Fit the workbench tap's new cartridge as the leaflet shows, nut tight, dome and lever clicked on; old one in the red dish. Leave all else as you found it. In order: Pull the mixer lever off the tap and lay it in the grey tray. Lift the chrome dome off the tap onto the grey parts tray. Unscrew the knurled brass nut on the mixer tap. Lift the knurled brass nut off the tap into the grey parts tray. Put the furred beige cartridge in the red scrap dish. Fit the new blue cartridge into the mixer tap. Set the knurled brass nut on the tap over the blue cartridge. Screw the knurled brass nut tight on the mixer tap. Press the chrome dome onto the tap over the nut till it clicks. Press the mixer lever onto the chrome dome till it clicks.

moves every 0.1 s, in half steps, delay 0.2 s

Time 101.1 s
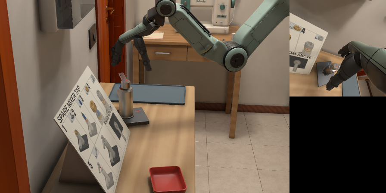C524 R487636625500600500409500541115t519487648i527625649m505626650r484626645e580632638

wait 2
Ri501500500m501500500r500488501
Ri502500500m502500500r500451492
Ri503500500m502500500r502430465
Rm502500500r503440438
Rr504472444
hold
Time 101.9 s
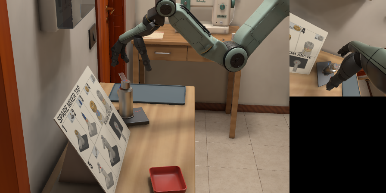C524 R487636625500600500409500541115t519487648i529625649m507626650r483577636e580632638

Rr500500491
hold
B505500500
B515500500
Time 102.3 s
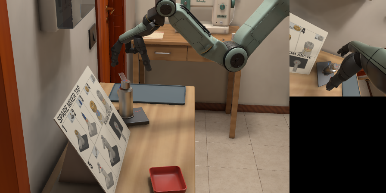C524 R487636625500600500409500541115t519487647i530625649m508626650r487549581e580632638

B524500500
B525500500
B516500500
hold
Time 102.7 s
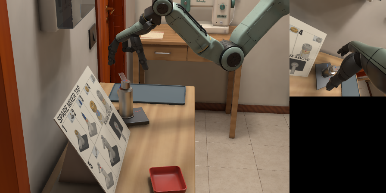C524 R482636627500600500409500541115t519487647i530625649m508626650r487549580e575632640

hold
hold
hold
hold
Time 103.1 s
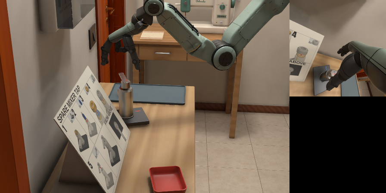C524 R478636629500600500409500541115t519487647i530625649m508626650r487549580e571632642

hold
hold
hold
hold
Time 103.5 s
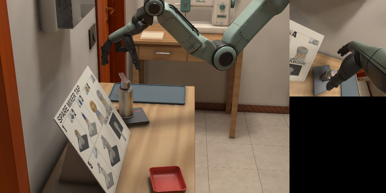C524 R477637629500600500409500541115t519487647i530625649m508626650r487549580e571632642

hold
R498496502
R500482500e500482500
R502464498e500464500
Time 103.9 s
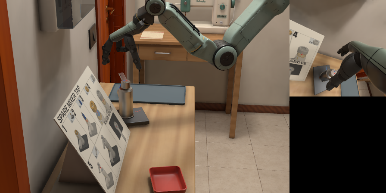C524 R478636629500600500409500541115t519487647i530625649m508626650r487549580e571632642

R502452500e498456500
R500450500e496456499
R500456502e498458500
R500460500e500460500
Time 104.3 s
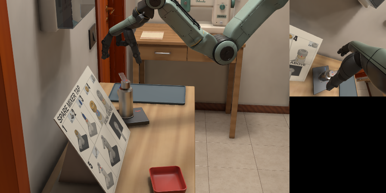C524 R478629629500600500409500541115t519487647i530625649m508626650r487549580e571626642

R500462500e500462500
R502464500e502464500
R502476500e506468503
R500490500e506482501
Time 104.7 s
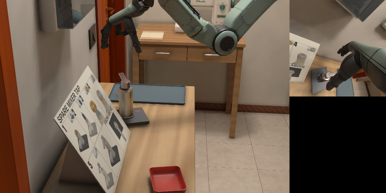C524 R478620629500600500409500541115t519487647i530625649m508626650r487549580e571617642

hold
hold
hold
hold
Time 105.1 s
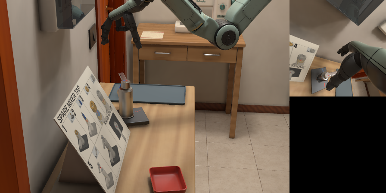C524 R478617629500600500409500541115t519487647i530625649m508626650r487549580e572612642

R503514505500488500500t500502501i500495501m500498500
R504534511500472500500t500505501i500492501m500494500
R505550517500460500500t500508501i500490500m500491500
R507560519500452502500t500511501i500490500m500490500
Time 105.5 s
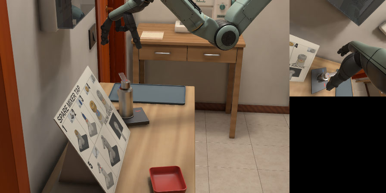C524 R478618629500600500407500537115t519487648i530624649m508625650r487549580e572613643

R509568520498448500500t500510501i500490500m500490500
R509568520498448500500i500490500m500489500
R507564517498452502500t500504499i500489500m500489500
R508560515498460502500t500502498i500489500m500489500
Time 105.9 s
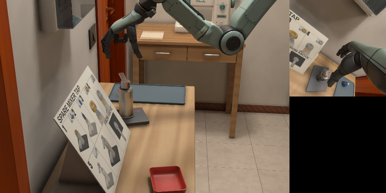C524 R479629632500600501400500508099t520496649i530612650m508615650r487549580e580621652

R505552509500476500500t500506499i500489500m500489500
R502538502t500509500i500495500m500489500
R500520500t500510500i500495500m500495500
R500506500t500511500m500495500
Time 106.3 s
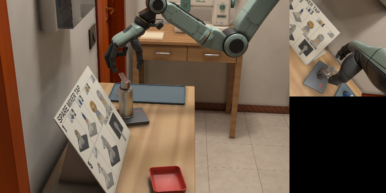C524 R481644636500600500403500474075t520504649i530596650m508600650r487549580e585625658

Rt500510500
Rt500502500i500497500m500496500r500500499
Rt501512498i500492499m500492498r500500497
Rt500501500i501500500m501500500r500500499
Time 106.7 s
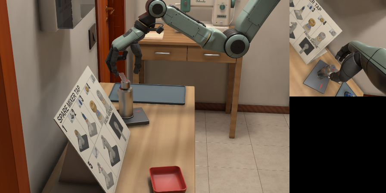C524 R481647636500600500403500474056t520517649i530592650m508592650r487549580e586625658

Rt500504500i501500500m501500500
Rt499498500i500504500m500504501r500500502
Rr500500501
Rt500499500
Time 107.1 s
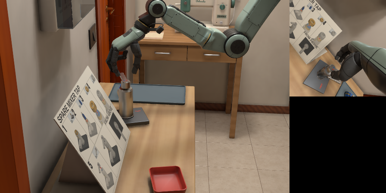C524 R481646636500600500403500474048t520522649i531589650m509589649r487549579e586625658

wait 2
R500516500t500503500i500497500m500497500
R500532502t500504500i500499500m500498500
R502540502500502500500t501515498i500494500m500493499r500500497
R502538502t500502500i500499500m500499500r499500500
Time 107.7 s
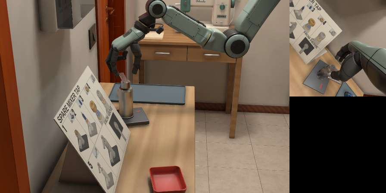C524 R481648636500600500403500474049t520522649i530590650m508590650r487549580e587626658

R502534502t500506499i500496500m500496499r500500499
R500528502t499494501i500501500m500502500r500500502
R500516500
R500506500t500495501m500502501
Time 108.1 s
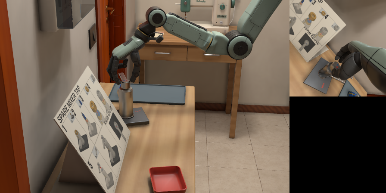C524 R481656636500600500403500475038t520529648i530586650m508586649r486549579e589627658

hold
Rt500499500
Rt500503500i500499500m500498500
Rt500507500i500496500m500495500
Rt500510500i500492500m500492500
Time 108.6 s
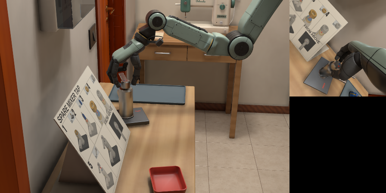C524 R481658636500600500403500475043t520525649i530587650m508588650r487549580e590628658

Rt500511500i500490500m500490500
Rt500501499i500499500m500500499
Rt501510497i500499499m500497498r500500498
Rt502523492i499493497m499491495r500500496
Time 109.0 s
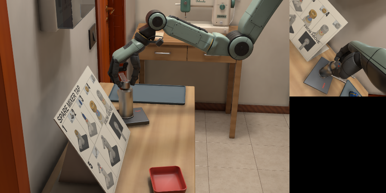C524 R481658637500600500403500475030t520531649i531580650m508581650r487549580e590628658

Rt504535487i498486495m499484494
Ri498486496r500500496
Rt503534488i498485496m500484494r500500497
Rr500500497
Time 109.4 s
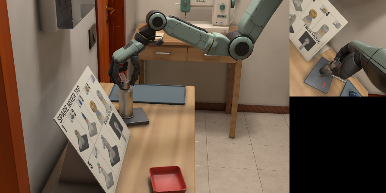C524 R481659637500600500403500475027t520534648i531580649m508580649r487549577e590628658

Rr500501497
Rt503534487r500501497
R498496500
R498484500r500501497
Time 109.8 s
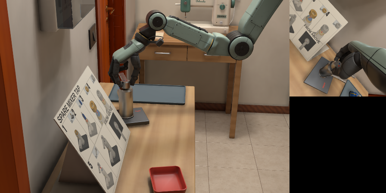C524 R481659637500600500403500475027t520534648i531579649m508580649r487549573e590628658

R498470500
R500450500
R503440505498502502500r500501498
R520452526496512501500
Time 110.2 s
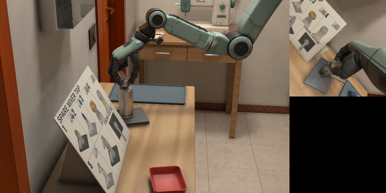C524 R481656637500600500403500475027t520534648i531580649m508580649r487550569e589627658

R538476551494522499500
R554504568494528499500
R562524579492532501500
R565532582492534501500
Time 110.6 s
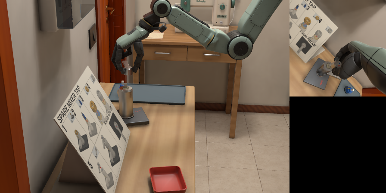C524 R485646642499600497401498484027t520534648i531580649m508580649r487551567e591628660

R566534580492536501500
R564534580492536501500
R564534580492534499500
R563534582492534499500
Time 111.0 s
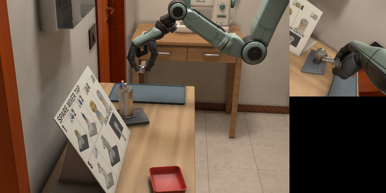C524 R497651657497600492400497506027t520534648i531580649m508580649r487551567e608635665

R563534582492534501500
R564534580494534501500
R560536575494534501500
R549554561494528499500
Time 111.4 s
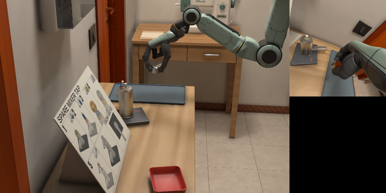C524 R513659677492599485406498535027t520534648i531580649m508580649r487551567e625638666

R534574542496518499500
R519590521500510500500
R505592507
R500576500
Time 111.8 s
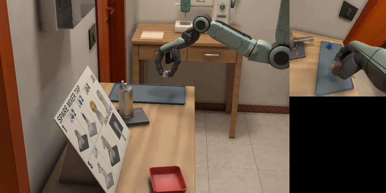C524 R523670690488598482416500554027t520534648i531580649m508580649r487551567e637639664

R500556498
R500542498t502533488
R500532500
R500518500
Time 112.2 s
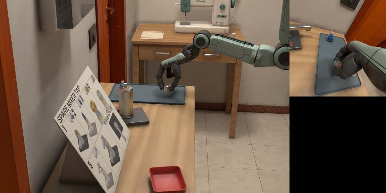C524 R524687691488598482417500555027t520534648i531580649m508580649r487551567e640639663

hold
hold
hold
R500502500t501517495i499492498m500491497
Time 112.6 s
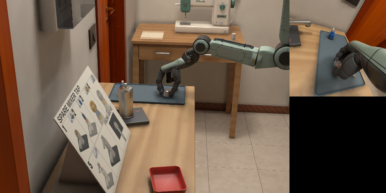C524 R524692691488598483417499555027t519534648i531580649m508580649r487551567e641639663

Rt501500500i500499500m500499500
Rt500499500i500501500m500501500
R500498500
Rt500501500i500501500m500501500
R500498500t500500499i500501500m500501500
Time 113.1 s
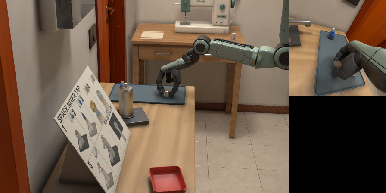C524 R524692691488598483417499555030t519532648i531580650m508581650r487551567e641639663

R500496500t500496500i500505500m500505500r500500501
R500490500t500490500i499511500m500510500r500498506
R500470500t500487500i500512500m500511500
R500444498t500488500i500512500m500511500r500499506
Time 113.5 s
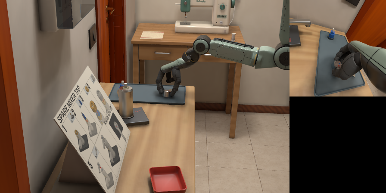C524 R524691691488598483417499555034t519531648i531583650m508584650r487551567e641639663

R497418493t500489500i500511500m500510500r500499506
R489406484500498498500i500507500m500506500r500499506
R468420460503490496500i500502500m500502500
R448440437507484495500r500500502
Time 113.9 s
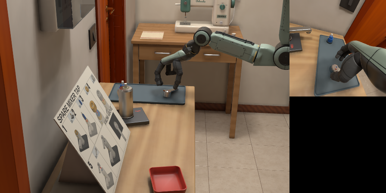C524 R524680691488598483417499555062t519516648i531598650m508598650r487549575e640639663

R436454422509482495500
R433462418507482497500
R435464416507482497500
R437464418507482497500
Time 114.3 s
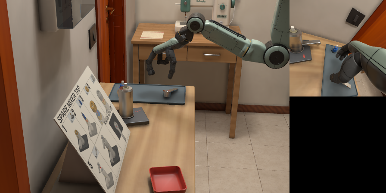C524 R516666681491599486412499548069t519512648i531600650m508600650r487548579e628639665

R437464418507482497500
R435466418507482497500
R435466418509482497500
R437466418509482497500
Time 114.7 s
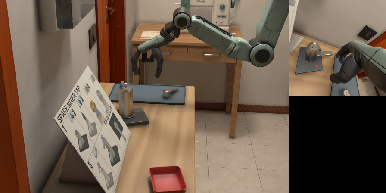C524 R502658663495600491407499536069t519512648i531600650m508600650r487549579e611636663

R438470421507482497500
R445480428507484497500
R465508456504490501500
R489532484500496502500
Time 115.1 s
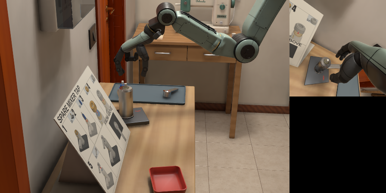C524 R486650642500600498402500521069t519512648i531600650m508600650r487549579e593629656

R502526500
hold
R500500502
hold
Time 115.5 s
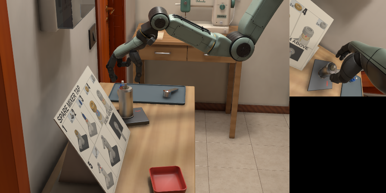C524 R481654636500600500401500516069t519512648i531600650m508600650r487549579e590627653

R500504500t500503500i500498500m500498500
R500518502m500499500
R500534502t501513500i499494500m500494499r500500498
R500542502t500502500i500497500m500498500r500500501
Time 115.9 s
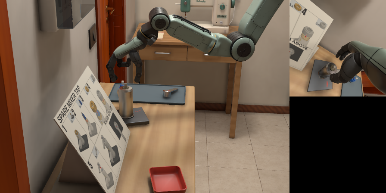C524 R481654636500600500401500516068t519512648i531600650m508599650r487549579e590627654

R500542500t500507500i500496500m500496500r500500499
R500540500t500496500i500501500m500501500r500500501
R500532500i500501500m500501500
R500518500t500496500
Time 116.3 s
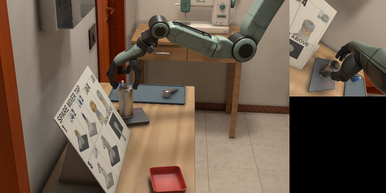C524 R481663637500600500401500516057t520519648i531595650m508596650r487549579e592628654

hold
hold
R502500500
Rt500502500i500498500m500499500
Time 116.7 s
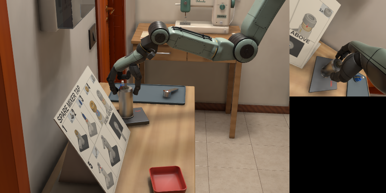C524 R481667636500600500401500516061t520517648i531596650m508596650r487549579e593629654

Rt500506500i500495500m500495500
Rt500509500i500492500m500492500
Rt500511500i500490500m500490500
Rt500499500i500501500m500501500
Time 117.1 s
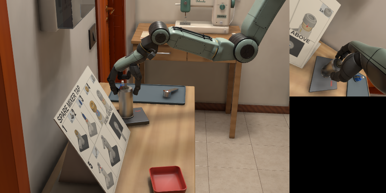C524 R481667636500600500401500516058t520518648i531594650m508595650r487549579e594629654

Rt501512498i499496499m500496498r500500499
Rt502527494i499489498m499490496r500500496
Rt503537490i499483497m499484495
Rt503535491r500500496
Rt503536490i498481496m500482495r500500497
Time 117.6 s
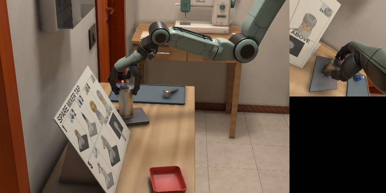C524 R481667636500600500401500516048t520523648i531590650m508590649r487549577e594629654

Rr500500497
Rr500501497
Rr500501497
R500498500
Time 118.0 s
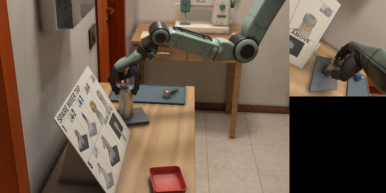C524 R481667636500600500401500516047t520523649i531589650m508589649r487549573e594629654

R498486500t502537489r500501497
R498472500
R500452500
R502438502r500501498
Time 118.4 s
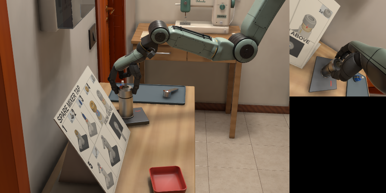C524 R481665636500600500401500516047t520523649i531589650m508590649r487550569e593629654

R504422513
R510420528
R521454556
R533494583
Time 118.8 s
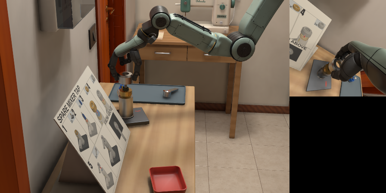C524 R481650638499600500401499517047t519523649i531589650m508590649r487551567e591627654

R539518594
R539526596
R537528593
R535528591
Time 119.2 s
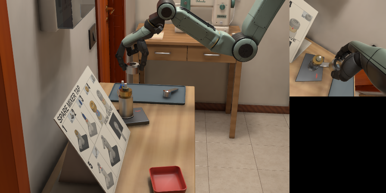C524 R489649656499600500401499516047t519523648i531589650m508590649r487551567e595630660

R535528593
R537528593
R537528593
R537530593
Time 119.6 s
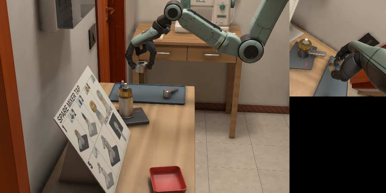C524 R496655677499600500401499516047t519523648i531589650m508590649r487551567e604634667

R535530593
R534536589
R528554574t504537489
R524576553
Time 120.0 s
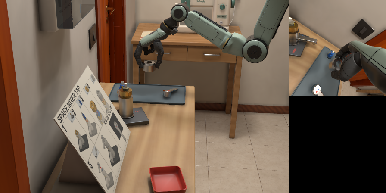C524 R505662698499600499401500516047t519523648i531589650m508590649r487551567e611635672

R513588529
R503586509
R500572500
R500552498
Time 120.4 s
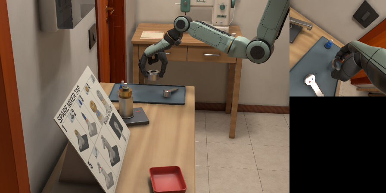C524 R509679708500600499401500516047t519523649i531589650m508590649r487551567e616636673

R500540498
R500530498
R500516498
hold
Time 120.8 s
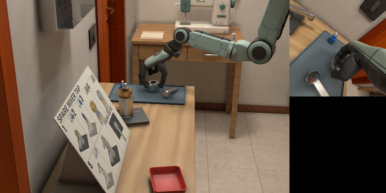C524 R509690708500600500401500516047t519523649i531589650m508590649r487551567e618637673

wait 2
R500502500t502519496i499491498m500491498
Rt500501500i500499500m500499500
R500500500t500499500i500501500m500501500
hold
R500498500t500500499i500501500m500501500
